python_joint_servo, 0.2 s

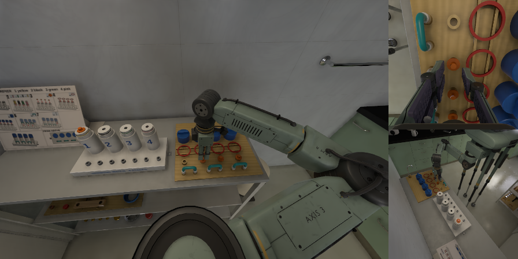R joints 80 97 -76 133 105 -96 -35, 558 -72 85, 0 0 -100, 100 0 0, 30. Torso joints 616. Base. Head -5 45. Camera 237 -7 549, 71 -6 -71, -9 -100 0
arm.servo_j([1.390, 1.691, -1.324, 2.317, 1.829, -1.668, -0.618])
arm.gripper.move(0.030)
torso.move(0.616)
base.move(0.000, 0.000, 0.000)
head.move(-0.087, 0.784)

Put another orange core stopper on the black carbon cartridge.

arm.servo_j([1.394, 1.662, -1.384, 2.335, 1.767, -1.641, -0.616])
